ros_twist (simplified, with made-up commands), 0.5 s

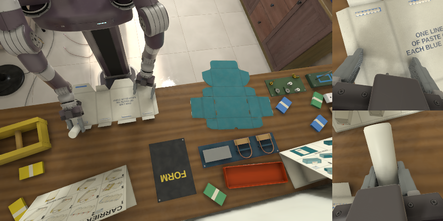R 560 -157 46, 87 7 -49, 8 -100 0, 39. L 401 205 19, 52 -26 -82, -44 -90 0, 94. Base. Camera 805 189 907, -30 14 -94, 20 98 8

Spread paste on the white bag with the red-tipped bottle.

right_twist: {linear: {x: -0.001, y: -0.036, z: 0.001}, angular: {x: 0.00, y: 0.00, z: 0.00}}
right_gripper: {position: 0.032}
left_twist: {linear: {x: 0.000, y: 0.000, z: 0.000}, angular: {x: 0.00, y: 0.00, z: 0.00}}
left_gripper: {position: 0.094}
cmd_vel: {linear: {x: 0.000, y: 0.000}, angular: {z: 0.000}}
